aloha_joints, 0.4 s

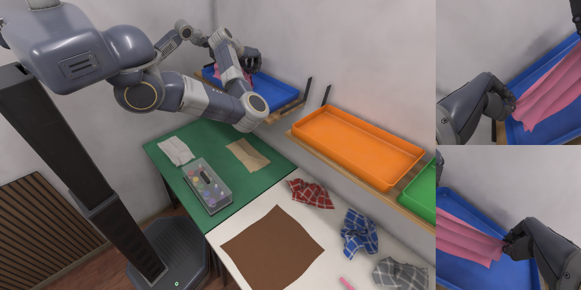R joints 28 63 -68 92 17 -81 56, 627 -125 481, 27 -4 -96, 95 -13 27, 0, tips 14 38 124, 24 48 125, 3 48 126, -13 47 121, -28 49 109. L joints 11 48 -32 79 18 -67 10, 670 83 460, 26 -7 -96, -93 26 -27, 0, tips 15 -31 123, 23 -44 124, 5 -45 124, -12 -47 122, -28 -49 109. Torso joints 821. Base. Camera -118 -653 915, 50 51 -69, 67 -74 -6
[0.184, 0.841, -0.555, 1.371, 0.311, -1.171, 0.170, 0.00, 0.015, -0.031, 0.123, 0.023, -0.044, 0.124, 0.005, -0.045, 0.124, -0.012, -0.047, 0.122, -0.028, -0.049, 0.109, 0.493, 1.106, -1.194, 1.600, 0.302, -1.411, 0.984, 0.00, 0.014, 0.038, 0.124, 0.024, 0.048, 0.125, 0.003, 0.048, 0.126, -0.013, 0.047, 0.121, -0.028, 0.049, 0.109, 0.821, 0.000, 0.000, 0.000]

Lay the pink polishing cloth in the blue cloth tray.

[0.152, 0.877, -0.552, 1.246, 0.320, -1.116, 0.159, 0.00, 0.017, -0.047, 0.118, 0.020, -0.036, 0.119, 0.005, -0.041, 0.122, -0.012, -0.047, 0.121, -0.028, -0.050, 0.109, 0.474, 1.095, -1.190, 1.496, 0.317, -1.340, 0.955, 0.00, 0.017, 0.058, 0.116, 0.020, 0.038, 0.120, 0.004, 0.041, 0.122, -0.013, 0.047, 0.121, -0.028, 0.049, 0.109, 0.822, 0.000, 0.000, 0.000]
